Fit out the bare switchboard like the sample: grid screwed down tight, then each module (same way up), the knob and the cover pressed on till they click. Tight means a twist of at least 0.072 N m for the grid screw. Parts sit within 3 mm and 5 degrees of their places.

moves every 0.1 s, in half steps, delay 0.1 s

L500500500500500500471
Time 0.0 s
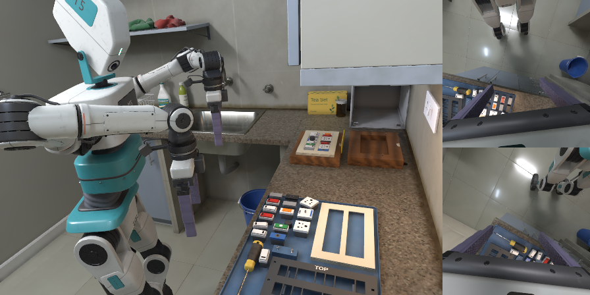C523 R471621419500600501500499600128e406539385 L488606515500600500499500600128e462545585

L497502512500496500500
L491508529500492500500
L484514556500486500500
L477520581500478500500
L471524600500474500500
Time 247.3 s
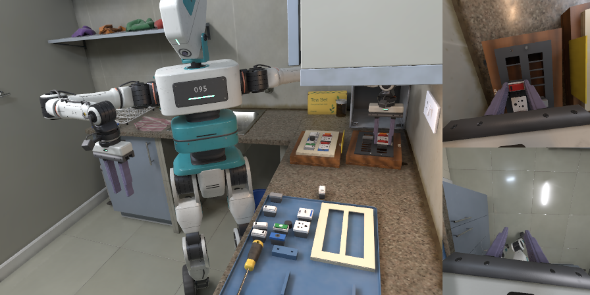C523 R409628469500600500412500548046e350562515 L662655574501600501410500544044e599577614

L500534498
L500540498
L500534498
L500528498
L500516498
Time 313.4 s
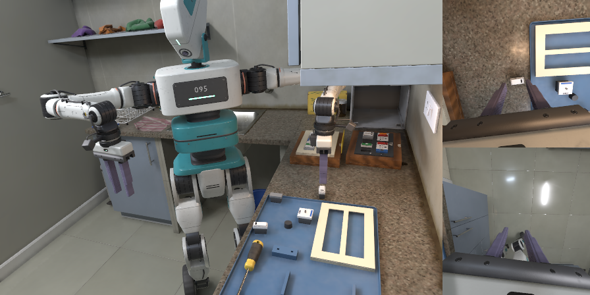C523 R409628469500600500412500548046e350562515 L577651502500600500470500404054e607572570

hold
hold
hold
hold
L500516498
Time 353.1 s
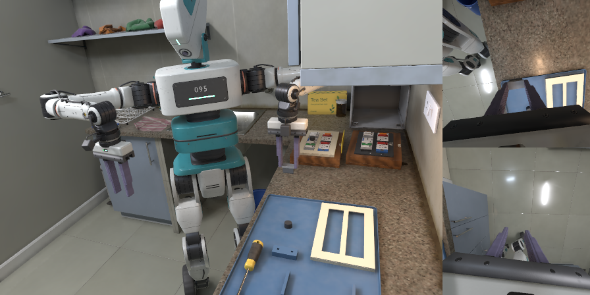C523 R409628469500600500412500548046e350562515 L550637508499600499592500462044e605566561

L611500568
L611500570502502498500
L611502570e480532623
L613502567500502498500e471536612
L613500567e467530593
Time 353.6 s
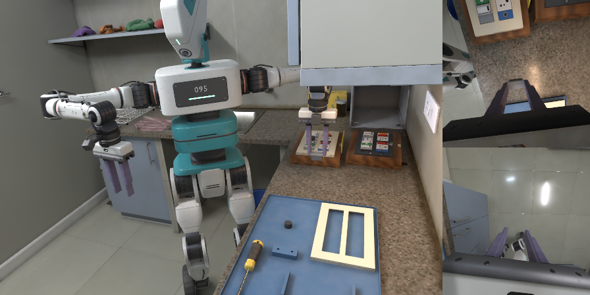C523 R409628469500600500412500548046e350562515 L581637528499600499592500460044e605575599

L613502569502502498500e467522576
L615502569e469516562
L615500569502502498500e473510547
L615500569e478506537
L615500567502502498500e485506524
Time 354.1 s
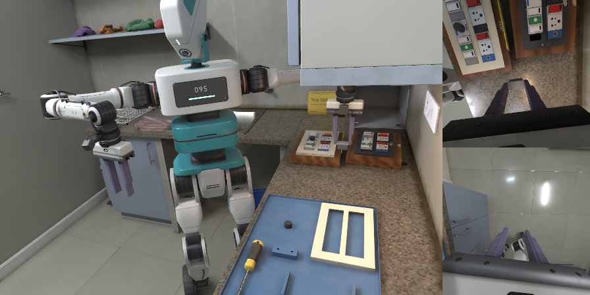C523 R409628469500600500412500548046e350562515 L611637547499600499591501458044e596581620

L613500567e491502513
L606506562502502496500e496500504
L576524543e498500502
L543544523
L519546508
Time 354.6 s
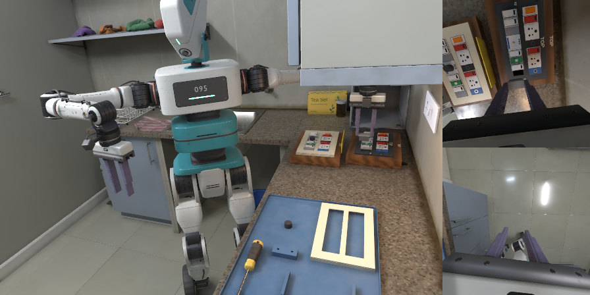C523 R409628469500600500412500548046e350562515 L638639564499600499590501457044e593582623

L506538501
L502522500
hold
hold
hold
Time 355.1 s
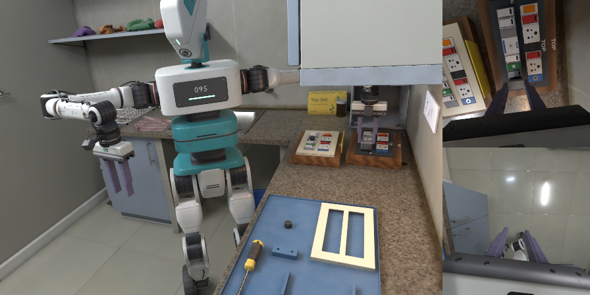C523 R409628469500600500412500548046e350562515 L641647565500600500590500457044e593582624

L500500500
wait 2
L500512500
L500522502
L502524502
L502520500
L500510500
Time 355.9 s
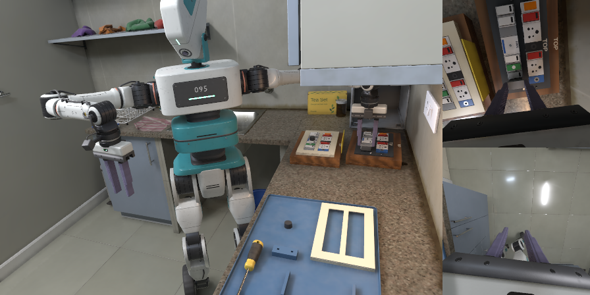C523 R409628469500600500412500548046e350562515 L641651566500600500590500457044e593582624

L500504500
hold
L500500500500500500500
L500502500
L500510500
L500520500
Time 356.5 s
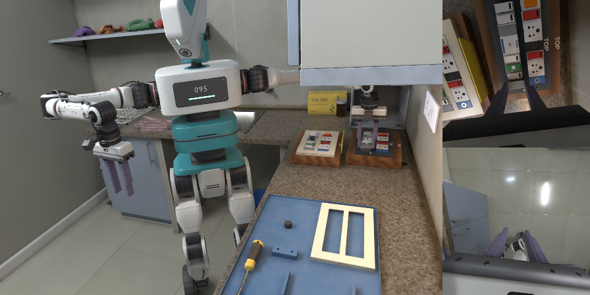C523 R409628469500600500412500548046e350562515 L641653565500600500590500457044e593582624

L500528500
L500532500e500510498
L500532502
L500540502
hold
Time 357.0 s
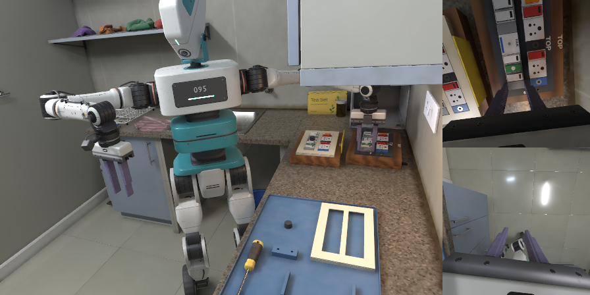C523 R409628469500600500412500548046e350562515 L641657565501600500590499457044e593583623

L500528502
L500514502
L500502502
L500498500
hold
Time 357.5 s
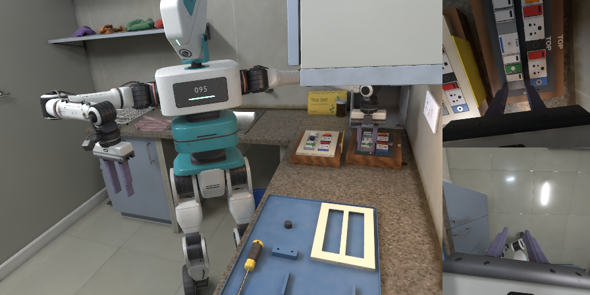C523 R409628469500600500412500548046e350562515 L641657565501600500590499457044e593583624

L500498500
hold
L500498500500500502510
L500498500500500502505
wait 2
L498496500
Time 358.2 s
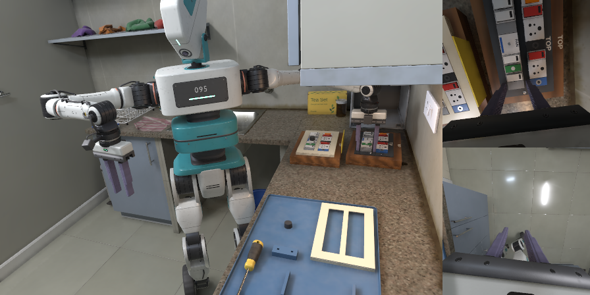C523 R409628469500600500412500548046e350562515 L641656565500600500590500457054e593583623

L498480500
L498458500
L491440491e500498500
L477434477500500500487e504496496
L448456448e510498485
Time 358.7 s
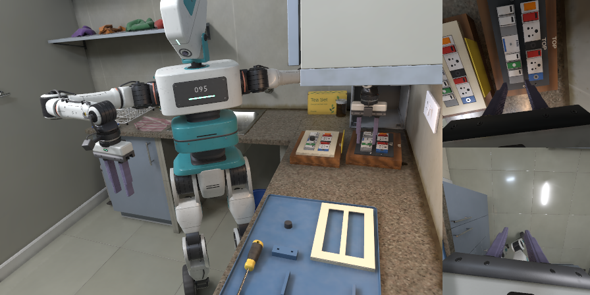C523 R409628469500600500412500548046e350562515 L639646564500600500590500457039e593582624

L420484419
L409498408
L406500406
L406500406
L406502406e532486428
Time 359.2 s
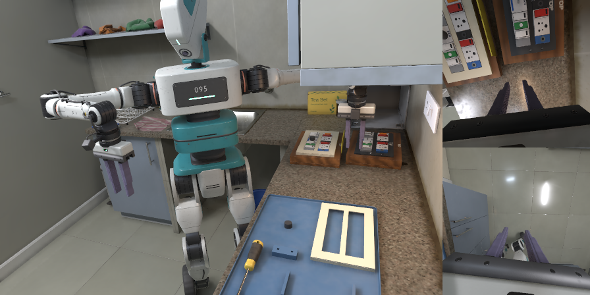C523 R409628469500600500412500548046e350562515 L614642538501600500590500457036e600578612

L406502406e531484418
L406500406
L406500406
L407500408
L406500406
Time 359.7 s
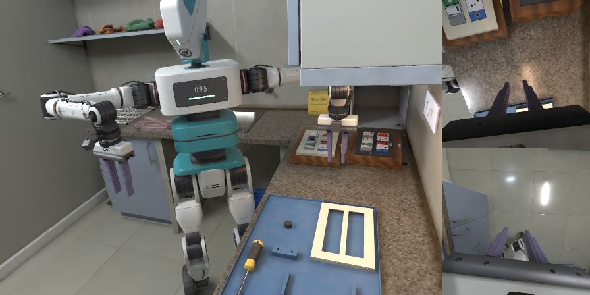C523 R409628469500600500412500548046e350562515 L588642512501600500590500457036e607571584

L408500406
L408500406e482472379
L406500406e470474379
L406498406e458478382
L408500406
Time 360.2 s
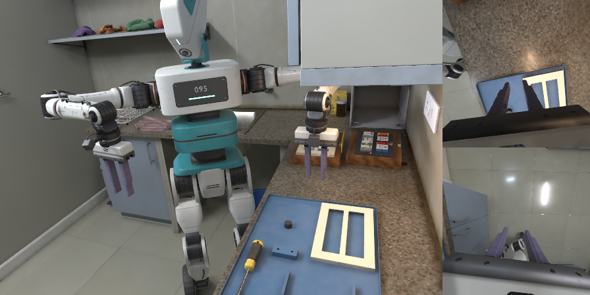C523 R409628469500600500412500548046e350562515 L565642488500600500590500457036e603565556

L408500406
L409502410
L420510421
L440522437
L468542464e466514466
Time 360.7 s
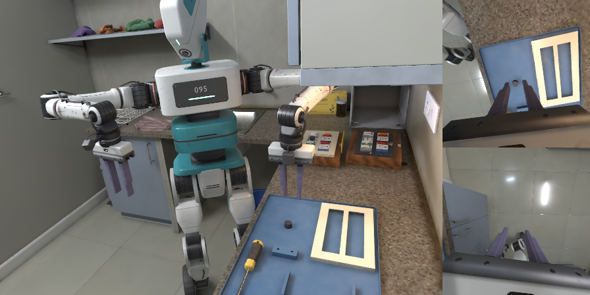C523 R409628469500600500412500548046e350562515 L540644463500600501590500457036e582565523

L490556487
L502552498
L502542500
L502524500
hold
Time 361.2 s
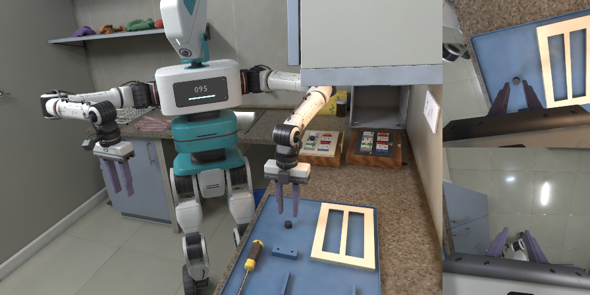C523 R409628469500600500412500548046e350562515 L538656461500600500590500457036e580570521

hold
hold
hold
L500518500
L500534498
L500538498
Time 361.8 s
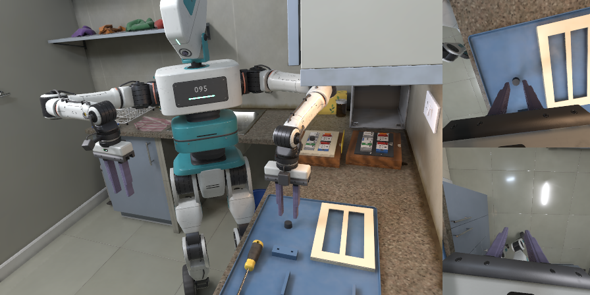C523 R409628469500600500412500548046e350562515 L538658461500600500590500457036e580571521

L500532498500500500500
L500522500
L500510500
hold
hold
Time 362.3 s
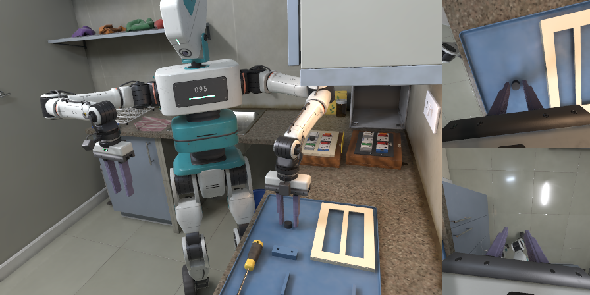C523 R409628469500600500412500548046e350562515 L538665461500600500590500457036e579575520

L500500500500500500464
hold
hold
hold
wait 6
L498480500
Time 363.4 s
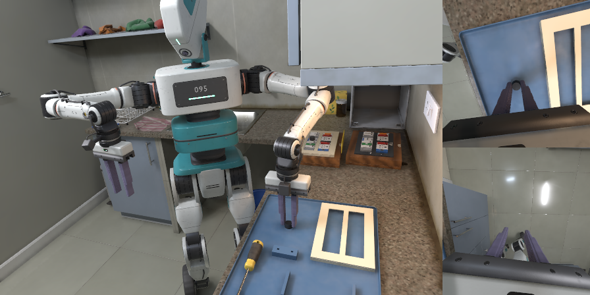C523 R409628469500600500412500548046e350562515 L538665461500600500590500457024e579575520

L498456500e506474503
Re500502500 L500430500e507460505
L502412502e507456507
L507404507e512460513
L516410518e519458522
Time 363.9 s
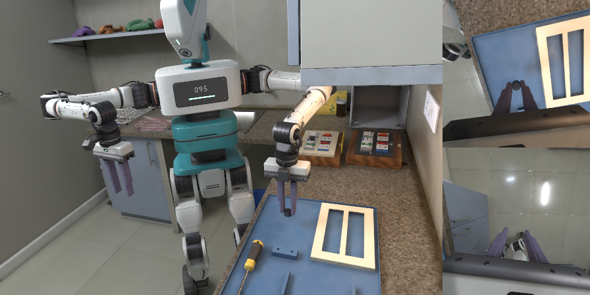C523 R409628469500600500412500548046e350562515 L538651461500600499590500457024e580567522

L542440545
L567472575
L581492589
L583498593502502500500
L586502595
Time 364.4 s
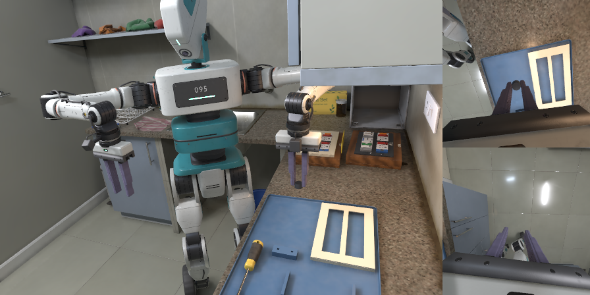C523 R409628469500600500412500548046e350562515 L552637476500600499590500457024e594562538

L586502597502502500500
L586502597
L586500595
L586500595502502500500
L586502595
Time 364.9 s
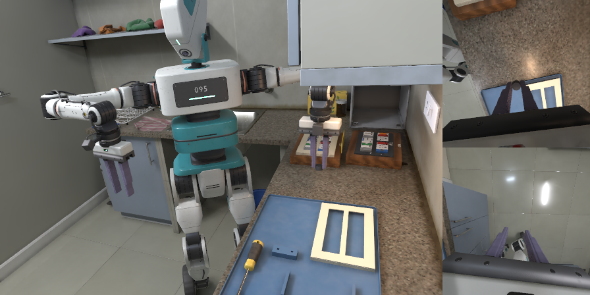C523 R409628469500600500412500548046e350562515 L575637503500600499590500456024e607568572

L586502595
L586500595e481534609
L586500595502502498500e473536600
L585500593e468536588
L585500593e463530583
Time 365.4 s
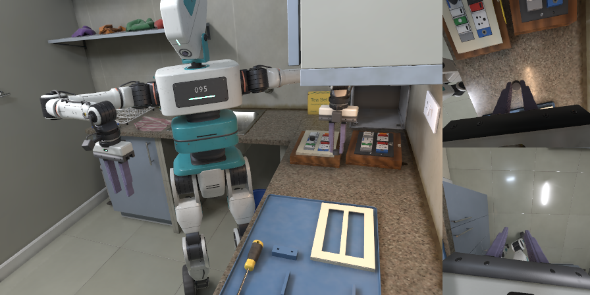C523 R409628469500600500412500548046e350562515 L599637530499600499589500454024e603578605

L586500595e462524571
L586502595502502498500e465506561
L587502592e468492554
L587500592e473494541
L588498594e476500533
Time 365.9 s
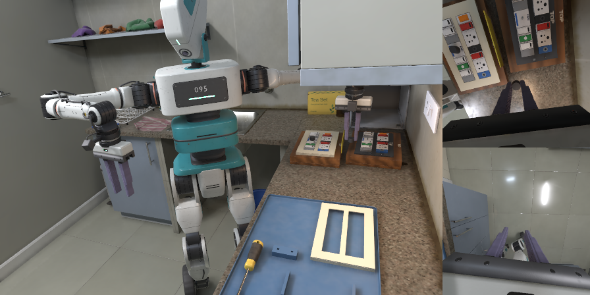C523 R409628469500600500412500548046e350562515 L622637556499600500588500453024e593582624

L588500594500502498500e481500524
L585500593e489498513
L583502589
L574510580
L550528552
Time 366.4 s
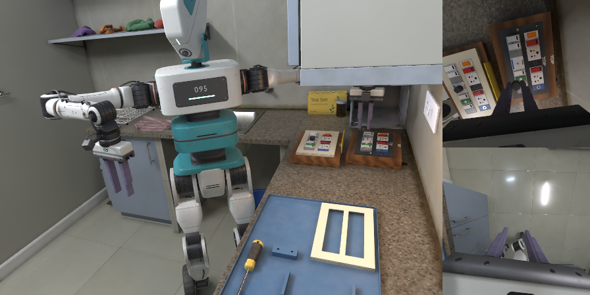C523 R409628469500600500412500548046e350562515 L645637582499600499588500452024e588581630

L525546523
L511548505502502498500
L504538500
L502520498
L500506498
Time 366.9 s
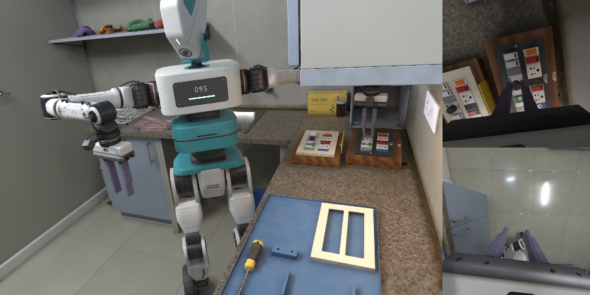C523 R409628469500600500412500548046e350562515 L652647590500600500588500452024e589582630

hold
hold
hold
L500510498
L500520498
L500520500
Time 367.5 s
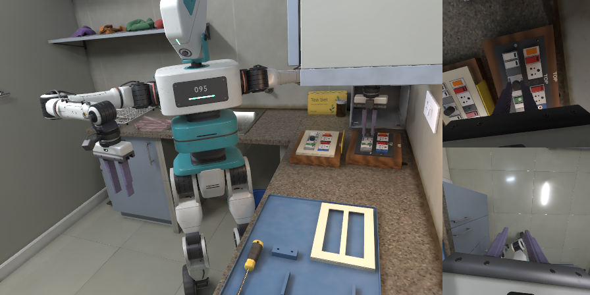C523 R409628469500600500412500548046e350562515 L652649590500600500588500452024e588583630

L500516500
L500510500
hold
hold
hold
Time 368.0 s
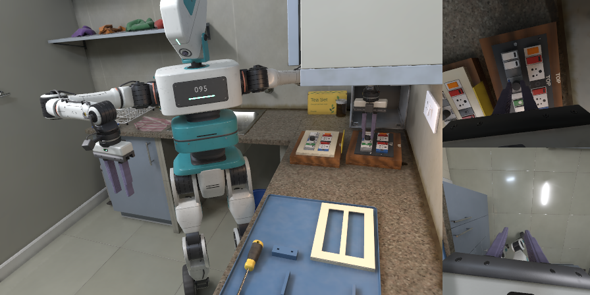C523 R409628469500600500412500548046e350562515 L652653590500600500588500452024e588583630

L500508500e500512498
L500518500e500512498
L500526500
L500534500
hold
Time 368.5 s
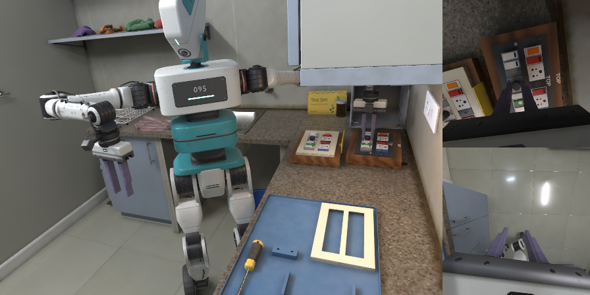C523 R409628469500600500412500548046e350562515 L652653590501600500588499452024e588584629

L500532500
L500518500
L500506500
L500502498500500502500
hold
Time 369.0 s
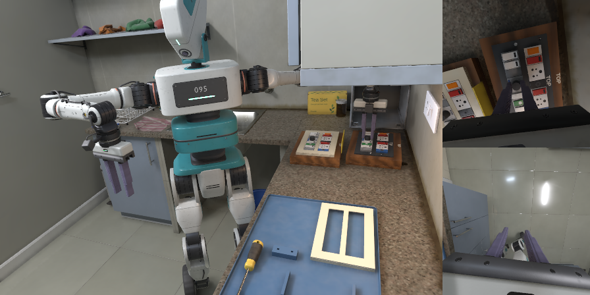C523 R409628469500600500412500548046e350562515 L652653590500600500588500452024e588584630

L500502498
hold
L500502498500500502510
L500502498500500502506
hold
hold
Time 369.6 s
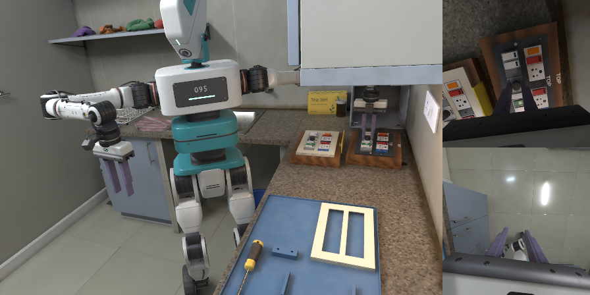C523 R409628469500600500412500548046e350562515 L652653590500600500588500452032e588584629

L500498500500500500500
L498480502
L498460500
L495442491
L487434475e505490495
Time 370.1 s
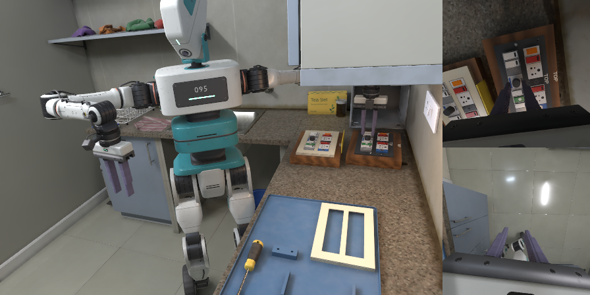C523 R409628469500600500412500548046e350562515 L652647590500600500588500452030e588583630

L469456441500498500500
L451484407
L441498392500498502500
L441502388500496502500e528502461
L441502388
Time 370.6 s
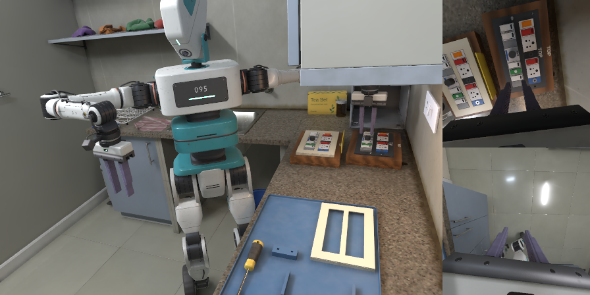C523 R409628469500600500412500548046e350562515 L641639568500600500588500453030e592581626

L441500388500498500500
L441500388500496500500
L441500388
L441500390498498502500
L441500390498496502500
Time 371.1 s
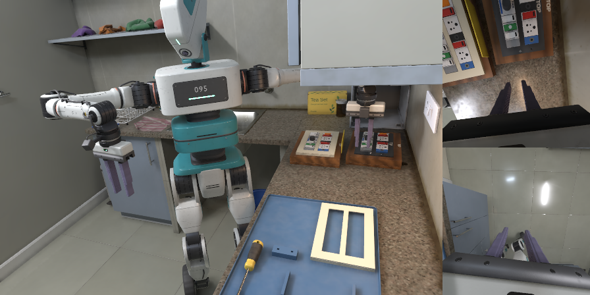C523 R409628469500600500412500548046e350562515 L624639536501600501590500456030e601577610

L441500390
L441500390498498500500
L441500388498498500500
L441500390498496500500
L441500388e491476390
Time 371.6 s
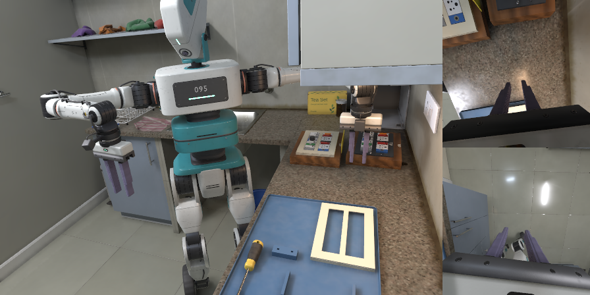C523 R409628469500600500412500548046e350562515 L606639502500600501591500459030e607570577

L441500390498498500500
L443498388498498500500
L441500390500498500500
L441500388498498500500
L443502392498496500500e443492396
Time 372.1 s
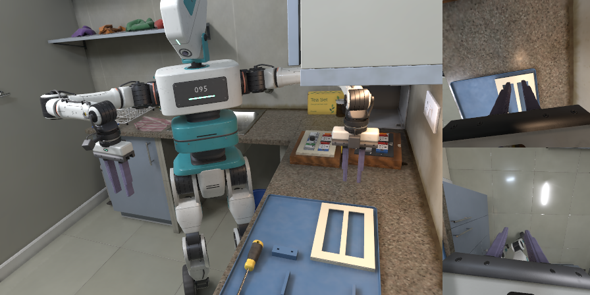C523 R409628469500600500412500548046e350562515 L591639474500600501592500461030e601566551

L454514413
L466526437
L484546468
L497556490
L502552500
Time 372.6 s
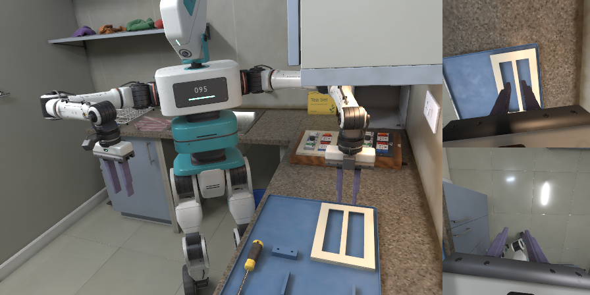C523 R409628469500600500412500548046e350562515 L582647456500600501593501462030e589568530

L502538500
L500520500
hold
hold
hold
hold
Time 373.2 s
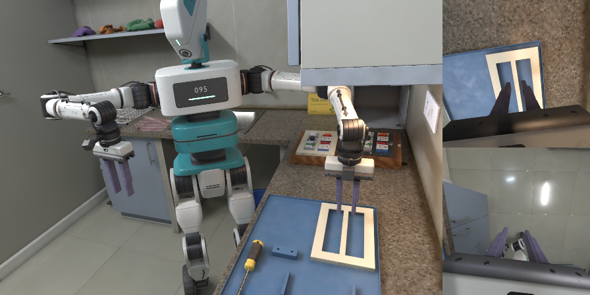C523 R409628469500600500412500548046e350562515 L582654456500600500593500462030e589572530

L500512500
L500526500
L498538500
L498542500
L500534500
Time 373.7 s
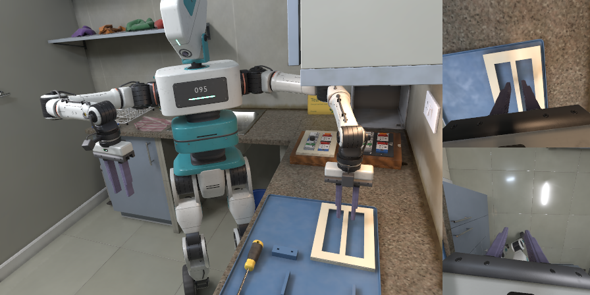C523 R409628469500600500412500548046e350562515 L582662456500600500593500462030e588576529

L500524498e496506498
L500516500e498502498
L500510500e498500498
hold
hold
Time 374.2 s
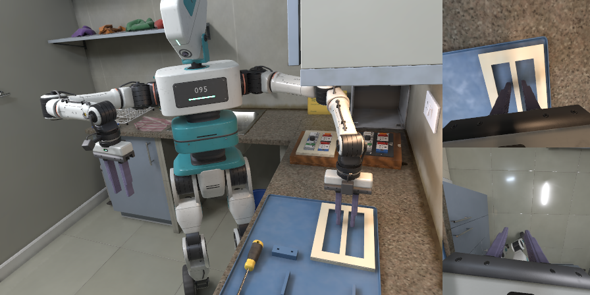C523 R409628469500600500412500548046e350562515 L582665456500600500593500462030e587577528

hold
L500500500500500500470
hold
hold
hold
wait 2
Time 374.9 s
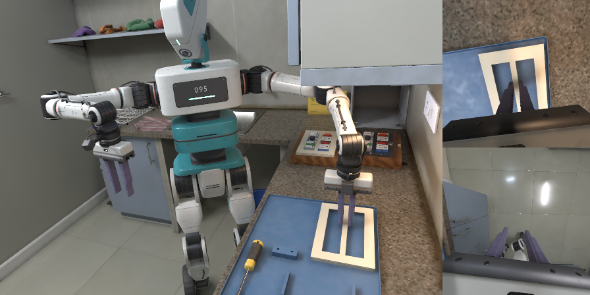C523 R409628469500600500412500548046e350562515 L582666456500600500593500462014e587577528

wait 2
L500480500
L500456500
L500428500
L500406502
L505398505
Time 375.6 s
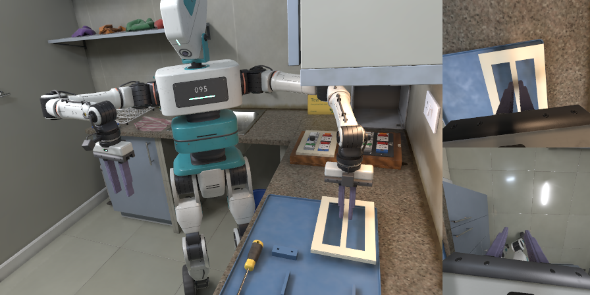C523 R409628469500600500412500548046e350562515 L582657456500600500593500462014e588573529

L510404517e515456522
L530434553e537464554
L550466587
L565488605
L567498609500502500500
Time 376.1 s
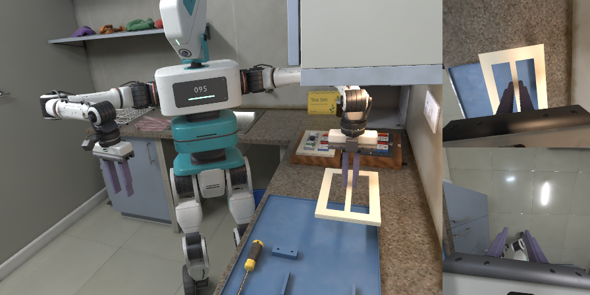C523 R409628469500600500412500548046e350562515 L588636467500600500593499462014e597564542

L565500611
L565500611
L565500611502502502500
L567500611
L567500611
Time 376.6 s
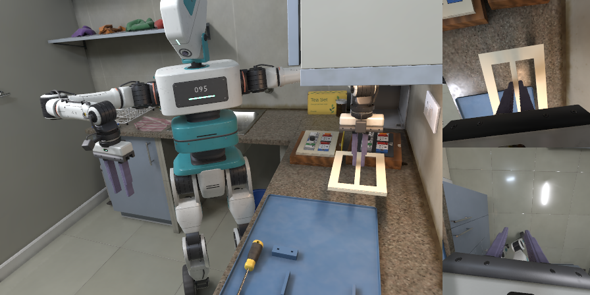C523 R409628469500600500412500548046e350562515 L607635499500600499592500461014e607569574

L565498609
L565498609502502498500
L567500611e480532583
L567500611
L565500609500502500500
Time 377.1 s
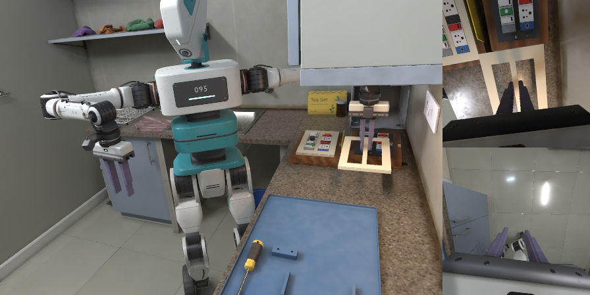C523 R409628469500600500412500548046e350562515 L625635530500600500591500459014e604576602

L567500611
L567500611
L567500609e477516541
L567500609502502500500
L567500609
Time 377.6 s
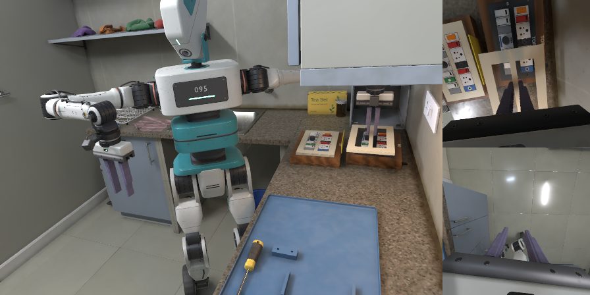C523 R409628469500600500412500548046e350562515 L644635561500600499591500458014e597581618

L567500609
L563502603
L555508588502502498500
L536528552
L516548518e498518498
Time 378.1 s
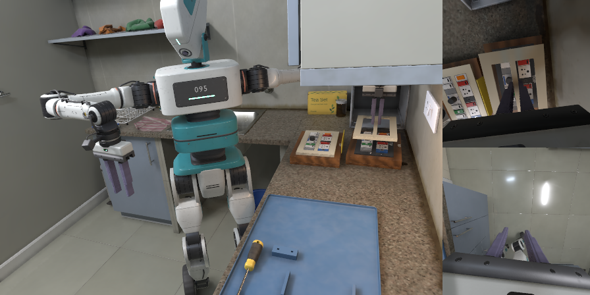C523 R409628469500600500412500548046e350562515 L660637590499600500590501457014e594580622

L504550502500500498500e494522503
L500538498
L500520498
hold
hold
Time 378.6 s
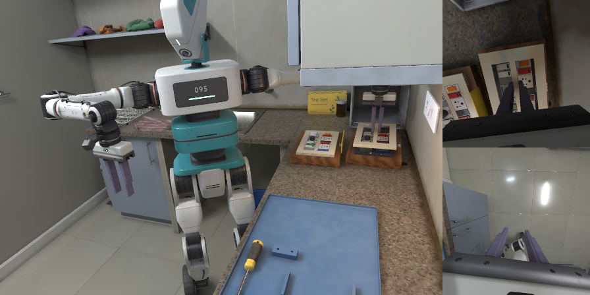C523 R409628469500600500412500548046e350562515 L662647593500600500590500457014e594583623

hold
hold
L500512500
L500524500
L500526500
L500524500
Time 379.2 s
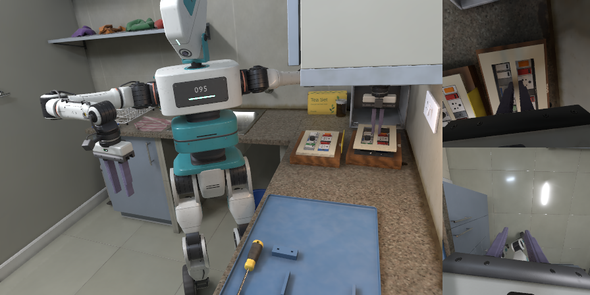C523 R409628469500600500412500548046e350562515 L663650593500600500590500457014e594584622

L498520500
L500516500498500500500
hold
L500502500
hold
